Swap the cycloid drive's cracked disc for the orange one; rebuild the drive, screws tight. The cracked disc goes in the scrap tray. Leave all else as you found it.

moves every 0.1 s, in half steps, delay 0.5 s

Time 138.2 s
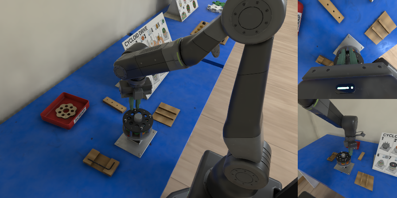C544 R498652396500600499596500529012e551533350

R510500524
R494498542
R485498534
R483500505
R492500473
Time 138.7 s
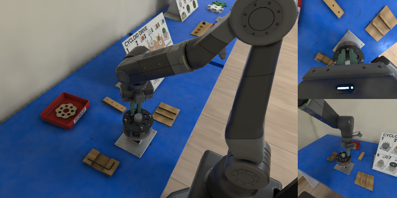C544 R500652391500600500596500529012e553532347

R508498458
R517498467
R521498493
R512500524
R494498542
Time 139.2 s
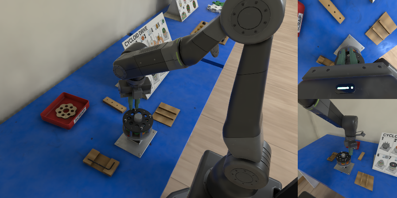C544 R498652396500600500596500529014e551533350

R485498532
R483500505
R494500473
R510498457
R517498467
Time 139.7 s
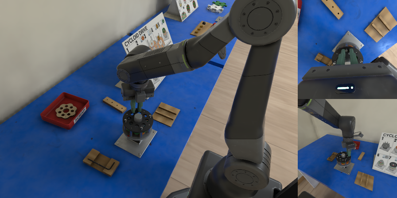C544 R500652393499600500596501529014e553532348

R521498493
R510500524
R494500542
R485500532
R483498505
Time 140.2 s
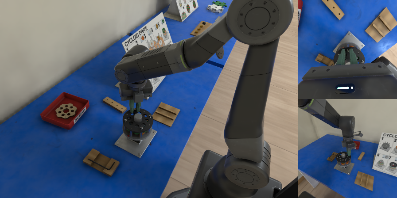C544 R499652391500600500596500529013e552533348

R494498473
R510498457
R517498467
R521498493
R510498524
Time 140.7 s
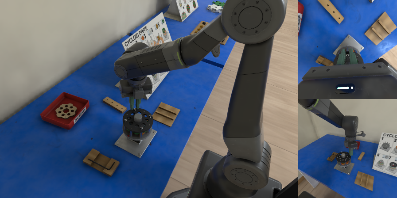C544 R498653396500600499596500529012e551533350

R494498542
R485500532
R483500505
R492498475
R508498458
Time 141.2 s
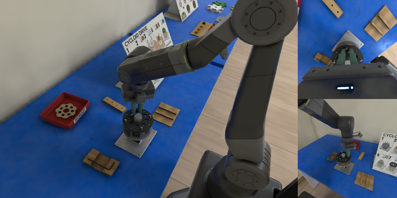C544 R501652391500600500596500529014e554532347

R505498463
hold
hold
hold
hold
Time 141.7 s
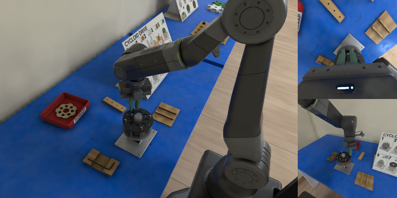C544 R498652394500600500596500529014e551533349

R509498501
R518498509
R510500526
R494500542
R484500530
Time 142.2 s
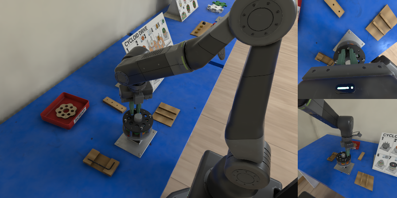C544 R499652390501600500596499529013e553532347

R482500503
R492500475
R508498458
R517498467
R520498492
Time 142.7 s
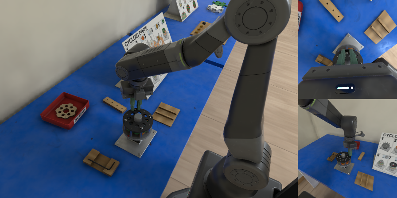C544 R499652396500600500596500529013e552533349

R510498524
R494498542
R483498539
R480502510
R491500478
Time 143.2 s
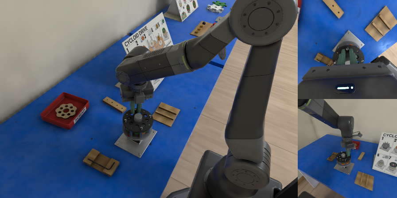C544 R500652391500600500596500529012e553532347

R507498462
R511498467
R510500486
R507498496
hold
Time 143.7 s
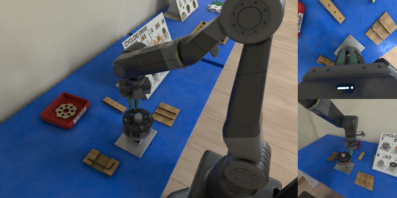C544 R497652396500600500596500529014e550533350

hold
R502500499
R502498499
R502488499
R499476498
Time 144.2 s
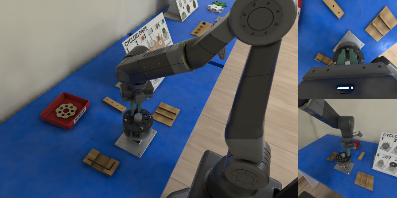C544 R500652391500600500596500529012e553532347

R493468490
R483470478
R467482462
R460496452
R467514460
R480526477
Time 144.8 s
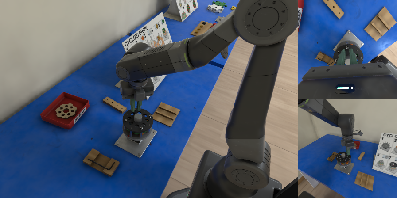C544 R499649391500600500596500529012e555532346

R493530490
R499524498
R502514499
hold
R495500497
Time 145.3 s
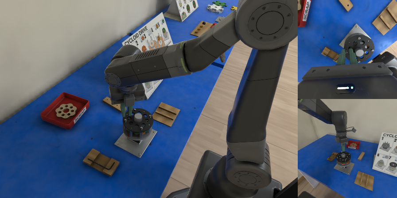C544 R491648381500600500596500529012e553532343

R492498494
R499498477
R507498462
R516498472
R520498496
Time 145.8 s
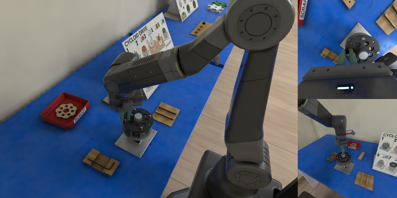C544 R490652381500600500596500529012e550533344

R510500524
R494500542
R485500534
R481498508
R492498475
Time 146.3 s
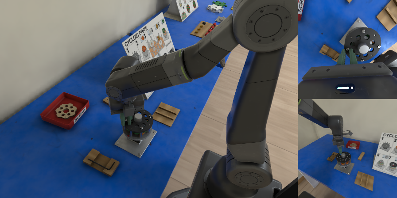C544 R492652376500600500596500529012e552532341

R510498457
R516498466
R521498493
R510498524
R494498542
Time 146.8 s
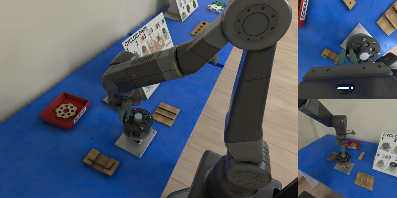C544 R490653381500600500596500529014e549533344

R485500534
R483500505
R494500475
R510498457
R516498466
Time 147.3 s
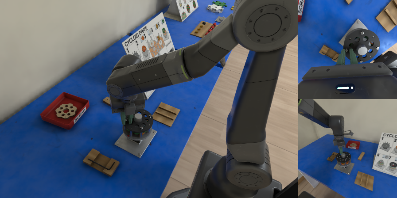C544 R492652378499600500596501529013e552532342

R519498494
R510498524
R494498542
R485500534
R483500505
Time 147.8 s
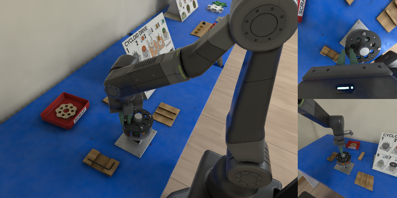C544 R491652376500600500596500529013e550532342

R494500475
R508498458
R516498466
R521498493
R510498524
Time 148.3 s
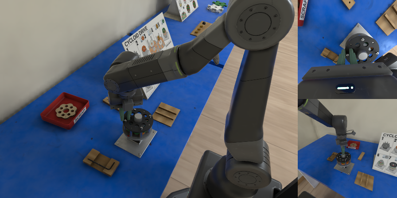C544 R490652381500600499596500529012e550533344

R494498542
R485500532
R483500505
R495500476
R506498458
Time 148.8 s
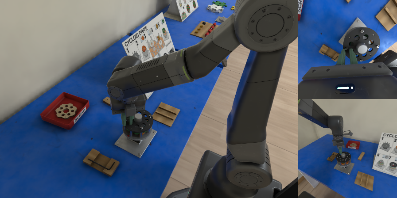C544 R493652376500600500596500529014e552532341

R505498463
hold
R496498495
hold
hold
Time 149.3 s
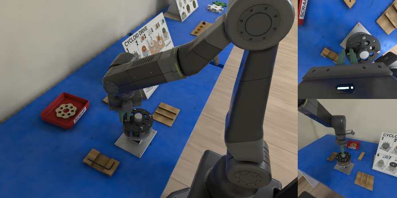C544 R490653379500600500596500529014e549533343

hold
hold
R506498500
R517498507
R510498526
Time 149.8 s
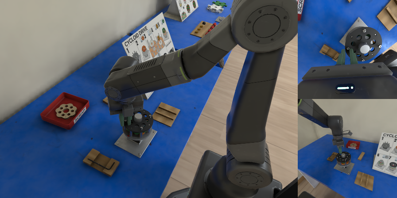C544 R491653375501600500596499529014e551532341

R494498542
R485500534
R483500505
R492498473
R508498458
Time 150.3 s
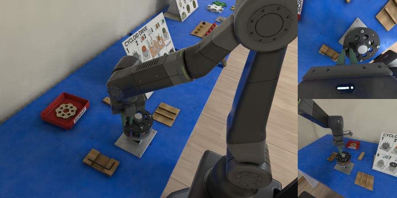C544 R493652376500600500596500529014e552532341

R517498467
R521498493
R512500524
R494500542
R484500536
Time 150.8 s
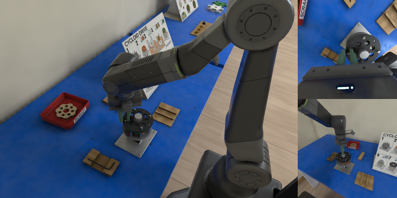C544 R490652379500600500596500529014e549533343

R481500508
R493500479
R505498463
R511498467
R510498486
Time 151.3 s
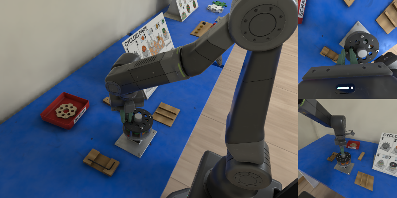C544 R491652380499600499596501529012e551532343

R507498496
hold
hold
hold
R502488499
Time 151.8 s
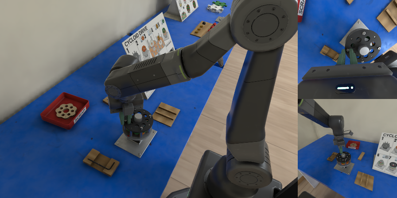C544 R491652377500600500596500529012e551532342

R504474499
R516468497
R529472493
R550482486
R562496483
R550512486
R529526491
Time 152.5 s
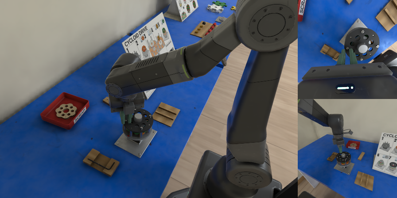C544 R492650376500600500596500529012e554531341

R511530496
R504526499
R502514499
hold
R496500499
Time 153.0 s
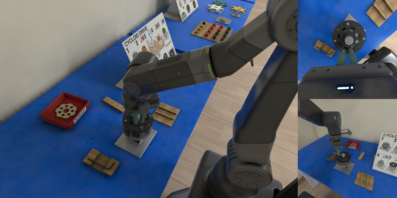C544 R504647373499600500596500529012e565528338

R490500495
R497500478
R507498462
R516498472
R518498497
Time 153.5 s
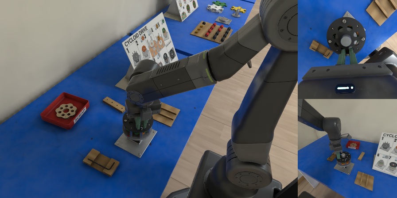C544 R505652373500600500596500529012e562529339

R510500524
R494500542
R485500532
R483498505
R494498475
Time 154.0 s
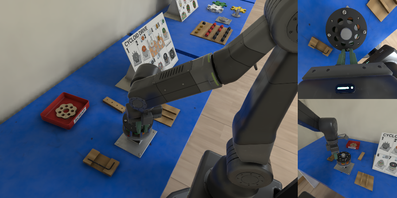C544 R507652368500600500596500529012e564528337

R508500460
R517498467
R519498494
R510500524
R494500542
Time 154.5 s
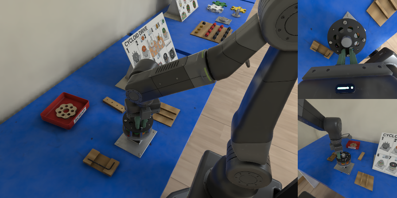C544 R505652373500600500596500529013e561529339

R487500531
R483500505
R492500475
R508500460
R518498469
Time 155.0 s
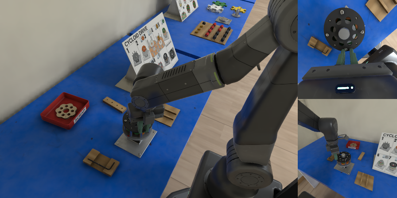C544 R507652369499600500596501529014e565528337

R519498494
R510500524
R494500542
R485500532
R483500505
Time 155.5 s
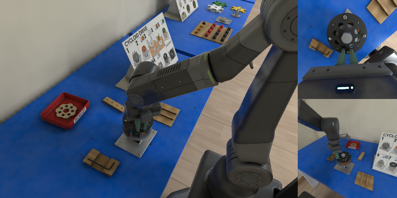C544 R506653369500600500596500529013e563529337

R493500477
R508500460
R517498467
R519498494
R510500524
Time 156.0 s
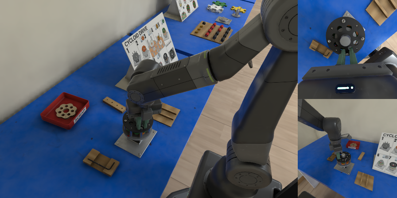C544 R505652373500600499596501529012e562529339

R494500542
R485500532
R481500508
R493500477
R508498458
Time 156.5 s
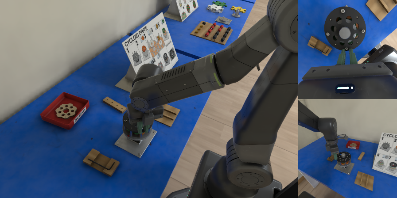C544 R508652368500600500596500529013e565528337

R505498463
hold
hold
hold
R509500503
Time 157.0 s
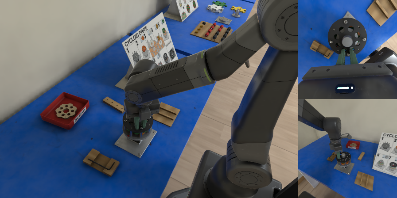C544 R505653372500600500596500529014e562529338

R518500509
R509498529
R492498542
R485500534
R483500505
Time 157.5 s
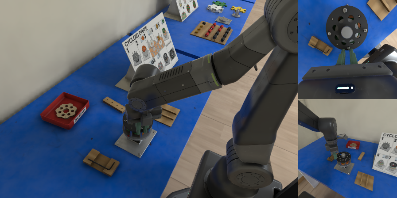C544 R506652367501600500596499529013e564529337

R492500475
R508500458
R517500467
R520500492
R509500522
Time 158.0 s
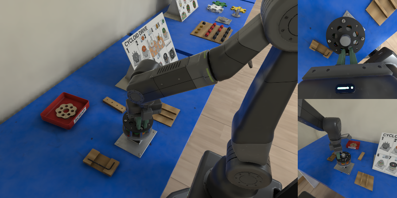C544 R505652373500600499596501529012e562529339

R494498542
R485500532
R481500508
R491500478
R505498463
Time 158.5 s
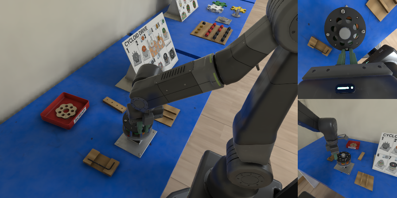C544 R508652368500600500596500529013e565528337

R509498470
R511498488
hold
hold
hold
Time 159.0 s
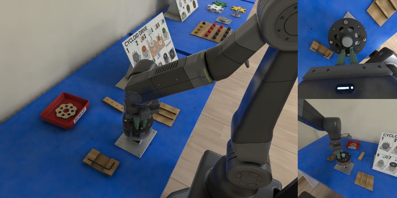C544 R505653372501600500596499529014e562529338

R502484499
R503470503
R508468520
R515476541
R525486566
